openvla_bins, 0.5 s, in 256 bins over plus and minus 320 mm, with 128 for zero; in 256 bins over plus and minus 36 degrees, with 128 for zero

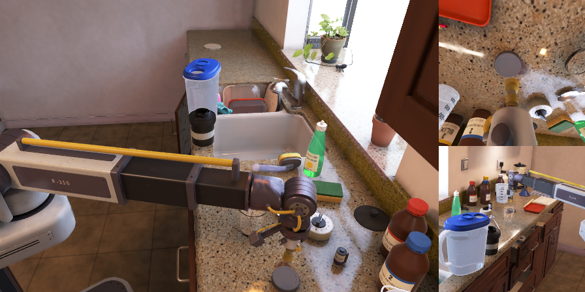R 161 264 747, 0 83 56, -57 -46 68, 40. Camera 716, 0 -83 -56

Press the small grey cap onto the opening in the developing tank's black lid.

129 144 135 128 128 128 0
